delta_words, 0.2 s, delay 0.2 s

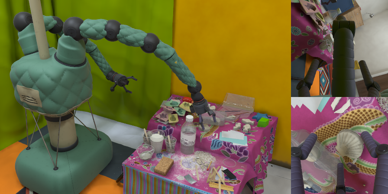R 349 818 1287, 36 93 -3, -54 18 -82, 83. L -103 722 1615, 65 0 -76, 0 -100 0, 94. Camera 948, 0 45 89, 100 1 0

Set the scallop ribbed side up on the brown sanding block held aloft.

R right 1 down 18 tipaway 0 L right 0 tipaway 0
